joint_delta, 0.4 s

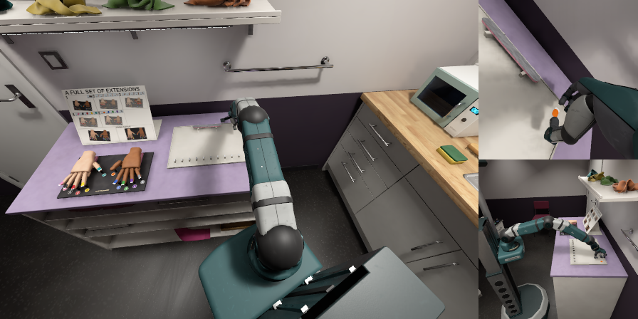R joints 21 67 57 19 -6, 767 -254 33, -3 -5 -100, 96 -28 -1, 19, tips 17 24 106, 17 71 108, 7 44 74. Torso joints 656. Base. Head -29 52. Camera 6 136 781, 54 -30 -78, -49 -87 0

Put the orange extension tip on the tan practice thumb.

R500538439518499501t500500500i500500500m500500500 B500500500 E499500
